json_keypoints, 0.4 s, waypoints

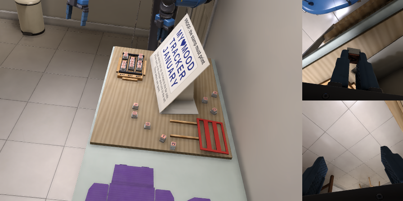R 418 -349 127, 25 -7 -97, 26 97 0, 94. L 317 101 100, 3 0 -100, 45 90 1, 17. Base. Camera 1617 379 839, -73 -16 -67, -31 94 12
{"right": {"points": [388.2, -340.7, 242.5, 403.0, -403.8, 126.5, 432.8, -293.7, 126.5]}, "left": {"points": [314.0, 101.1, 219.7, 325.7, 117.3, 100.0, 309.3, 84.3, 99.6]}, "base": [0.0, 0.0, 0.000]}

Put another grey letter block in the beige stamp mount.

{"right": {"points": [388.0, -341.5, 242.3, 402.8, -404.2, 126.1, 432.7, -294.2, 126.5]}, "left": {"points": [398.1, 21.1, 218.0, 400.4, 31.4, 98.1, 399.8, 11.4, 98.0]}, "base": [0.0, -0.2, 0.000]}
